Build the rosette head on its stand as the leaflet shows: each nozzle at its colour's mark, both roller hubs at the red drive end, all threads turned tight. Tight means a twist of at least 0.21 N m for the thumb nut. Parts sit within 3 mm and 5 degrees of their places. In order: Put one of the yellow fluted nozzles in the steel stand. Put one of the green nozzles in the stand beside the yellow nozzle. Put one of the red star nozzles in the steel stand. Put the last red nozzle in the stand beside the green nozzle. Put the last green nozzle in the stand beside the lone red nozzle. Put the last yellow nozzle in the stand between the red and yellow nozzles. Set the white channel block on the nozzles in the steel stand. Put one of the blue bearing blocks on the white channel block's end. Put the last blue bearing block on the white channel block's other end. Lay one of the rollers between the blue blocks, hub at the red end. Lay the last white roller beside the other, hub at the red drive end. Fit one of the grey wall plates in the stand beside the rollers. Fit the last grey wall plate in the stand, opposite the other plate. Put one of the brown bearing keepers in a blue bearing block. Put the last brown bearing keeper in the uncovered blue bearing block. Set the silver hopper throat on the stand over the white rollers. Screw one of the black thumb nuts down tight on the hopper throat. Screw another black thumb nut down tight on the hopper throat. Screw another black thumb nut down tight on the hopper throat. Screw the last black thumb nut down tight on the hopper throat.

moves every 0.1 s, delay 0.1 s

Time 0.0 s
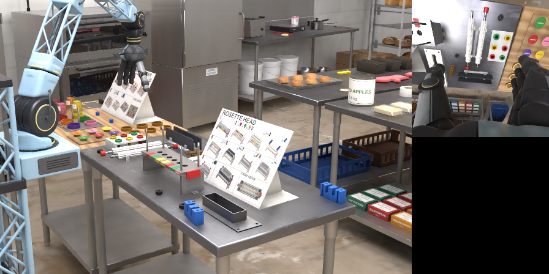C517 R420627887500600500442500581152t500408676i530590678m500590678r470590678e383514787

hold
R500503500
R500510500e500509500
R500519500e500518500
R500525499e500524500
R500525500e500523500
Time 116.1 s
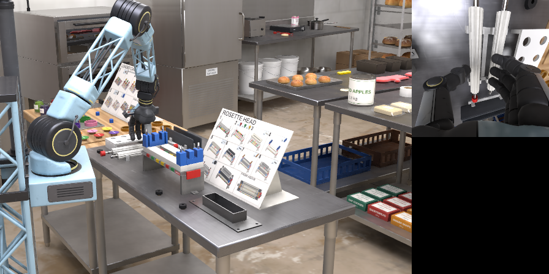C517 R427686872487597523453474585042t500466676i530532678m500532678r470531678e432543769

R500508499
R500516499
R500525499
R501526500
R500522499
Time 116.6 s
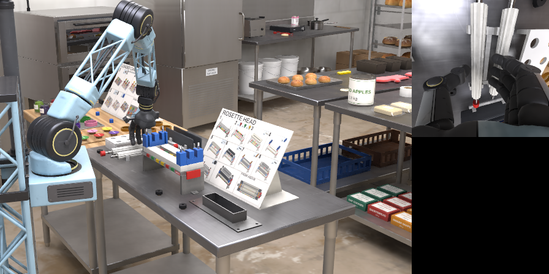C517 R427695872487597522453474585042t500466676i530532678m500532678r470531678e434547773

R500514500
R500507500
hold
R500500500
hold
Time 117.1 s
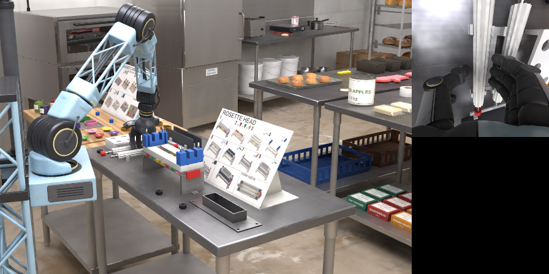C517 R427699872487597522453474585042t500466676i530532678m500532678r470531678e435549775

hold
Rt500503500i500496500m500497500r500497500
Rt500507500i500493500m500493500r500493500
Rt500510500i500490500m500490500r500490500
Rt500511500i500489500m500489500r500489500
Rt500505498i500497499m500498499r500498499
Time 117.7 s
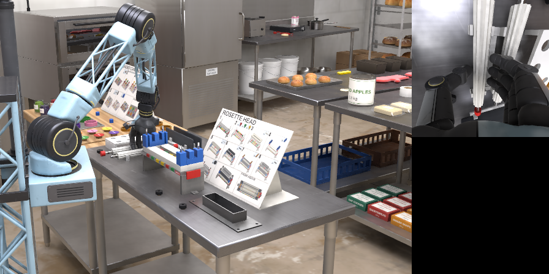C517 R427699872487597523453474585029t500472676i530525678m500525678r470525678e435549775

Rt500514494i500494497m500495497r500494497
Rt500524489i500489495m500490495r500490495
Rt500525489i500487495m500488496r500488496
Ri500486495m500487496r500487496
hold
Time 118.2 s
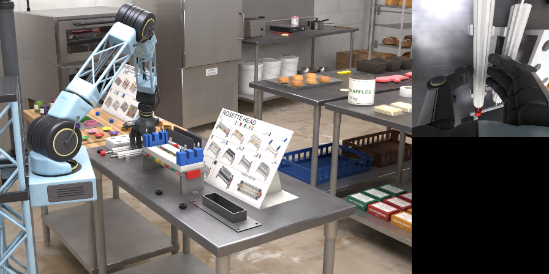C517 R427699872487597523453474585025t500475675i530524678m500524677r470524677e435549775

R500495500
R500490500
R500483500500501500500
R500477499500502500500
R501466498499506499500
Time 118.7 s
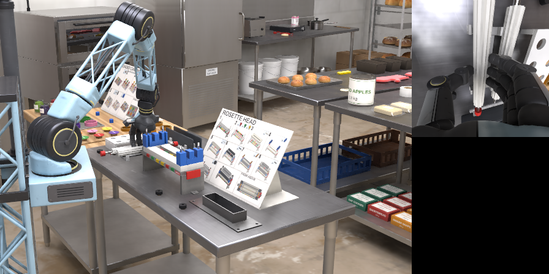C517 R427694872487597523455474585025t500475675i530523677m500524677r470524677e433546773

R501452495498510499500
R503441491498515499500
R506436484497519499500
R511436476496523499500
R512439469495524499500
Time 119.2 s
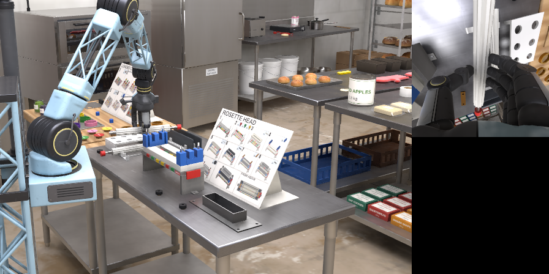C517 R430666866495598521479478595025t500475675i530523677m500524677r470524677e418530759

R516445462495526499500
R520452457495526500500
R523458452495527501500
R525465447494528501500
R526471444494528501500
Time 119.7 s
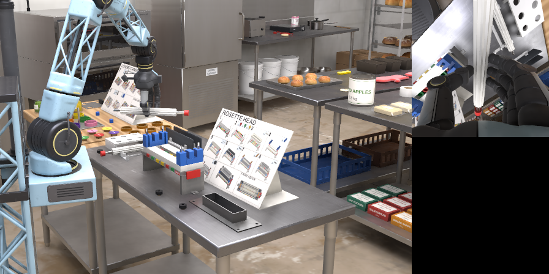C517 R440643844503599514524486596025t500475675i530523677m500524677r470524677e402517740

R527478442494528502500
R529485440495527502500
R530493438495526502500
R528504439495525503500
R527517441495524503500
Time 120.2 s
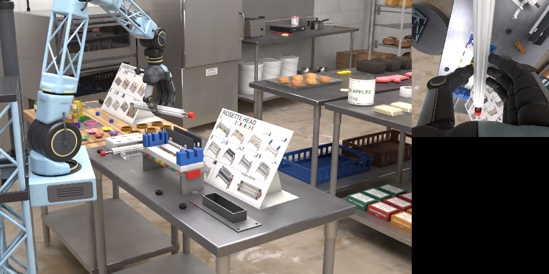C517 R453637815503600506565494576025t500475675i530523677m500524677r470524677e394512727

R524530451496521503500
R517541465497518502500
R510541479498513502500
R505533490498509501500
R501519496499505500500
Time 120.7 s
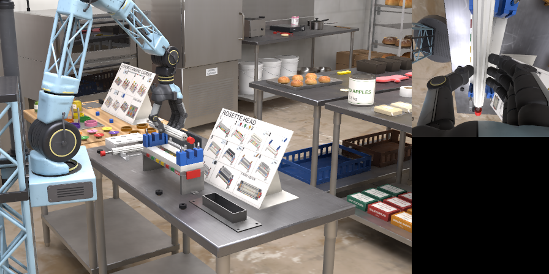C517 R460655798499600501583500555025t500475675i530523677m500524677r470524677e401514729

hold
R500501500
hold
R500499500
hold
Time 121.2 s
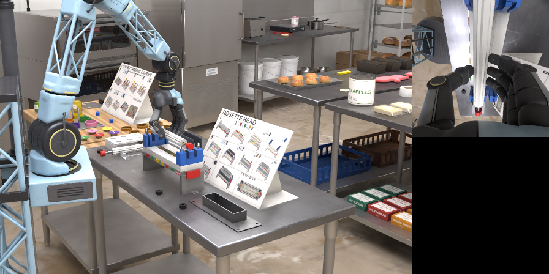C517 R460657798500600500584500554025t500475675i530523677m500524677r470524677e402515730

R499500500
R500501501499500499500
R500503501
R500504500
R500505499
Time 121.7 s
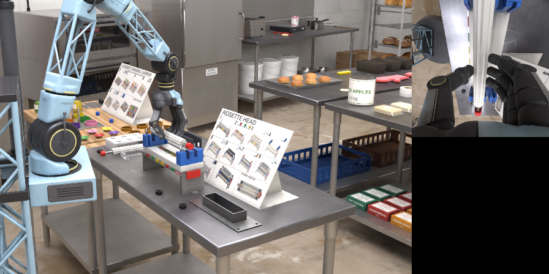C517 R460658799501600500584500554025t500475675i530523677m500524677r470524677e402515731

R501505499
R500505500
R500505500
R500504500
R500504500
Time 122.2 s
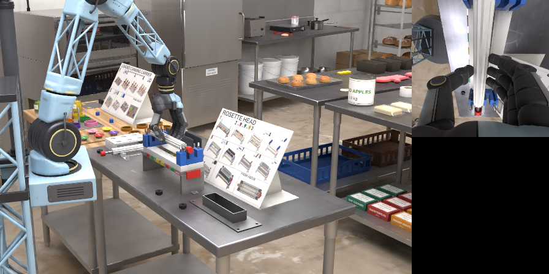C517 R460662799501600500584500554025t500475675i530523677m500524677r470524677e404516732

R499503499
R498502499
R500501500
R502501501
R501501500
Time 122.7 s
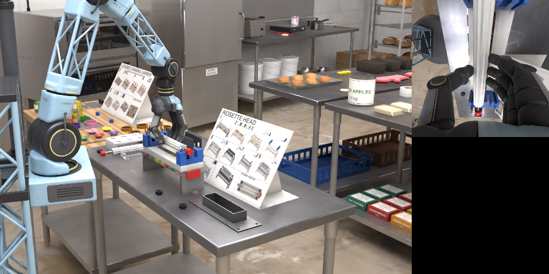C517 R460664799501600500584500554025t500475675i530523677m500524677r470524677e405516733

R499500499
R499501499
R501502500
R501502500t500523491r500486496
R500501500
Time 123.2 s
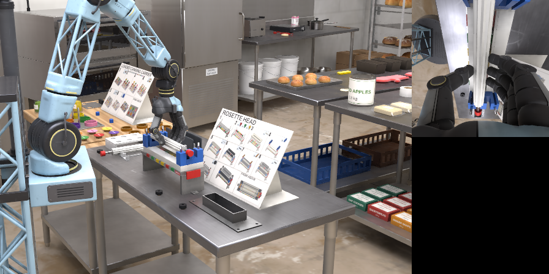C517 R460665798501600500584500554025t500475675i530523677m500524677r470524677e406516734

R499500500
hold
R500499499
hold
hold
R499504500
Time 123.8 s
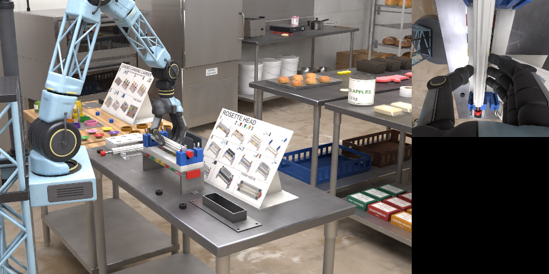C517 R460665798501600500584500554025t500475675i530523677m500524677r470524678e406516734

R499509500
R500511500
R500509500t500518493i500490497m500491497r500489496
R500505499t500506498i500497499m500497499r500496499
R500502499t500499500i500501500m500501500r500501500
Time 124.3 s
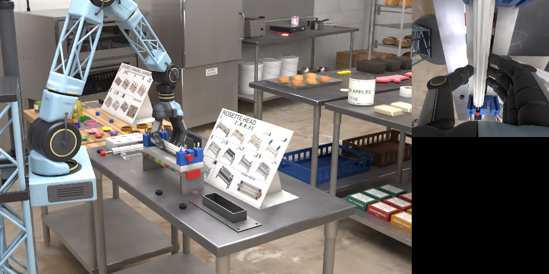C517 R460669799501600499584500554025t500475675i530523677m500524677r470524678e408518736

hold
Ri500501500m500501500r500501500
Rt500499500i500501500m500501500r500501500
Rt500498500i500503500m500503500r500503500
Rt500497500
R500495500
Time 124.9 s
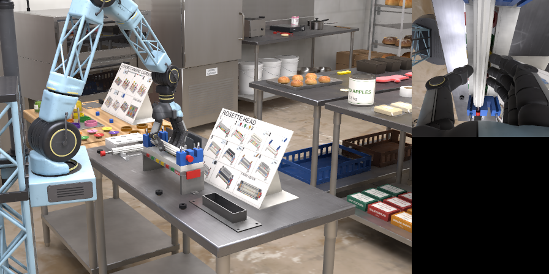C517 R460670798501600500584500554032t500471675i530527678m500527677r470527678e408518736

R500484500t500499500r500502500
R499471502500502501500t500497500i500503500m500503500r500503500
R497461506500505501500i500503500r500503500
R492460519499510501500t500497500i500503500
R483465536499515501500
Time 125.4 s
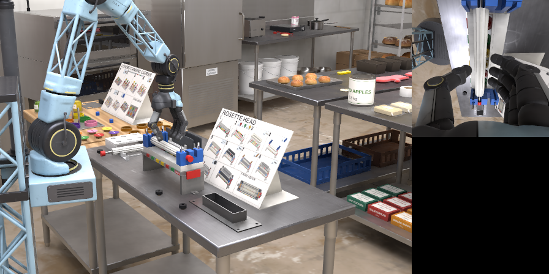C517 R459656801500600500588500548039t500468675i530530678m500530677r470531678e402515731

R476476551499521502500t500498501m500501501r500501500
R472487560499525503500
R471495563499528503500
R470501563500529503500
R470506561501530503500
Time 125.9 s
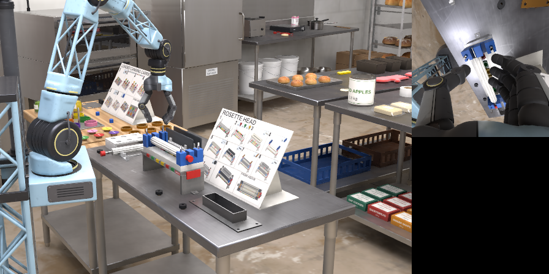C517 R446649830496600498600504506042t500466676i530531678m500532678r470531678e403519744

R471509560501531503500
R472513560501532503500
R471516560502532502500
R472520557502531502500
R472524556503530502500
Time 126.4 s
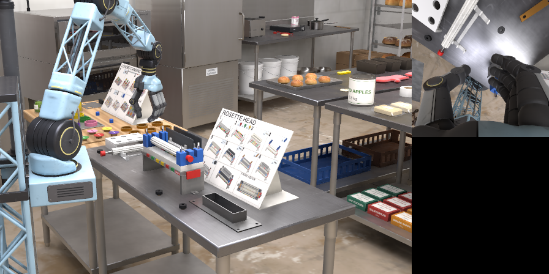C517 R432656860492600503588508453042t500466676i530531678m500532678r470532678e403528765

R474531554503530502500
R475538552503529502500
R479545543503526501500
R484551533503522501500
R491548520503517500500
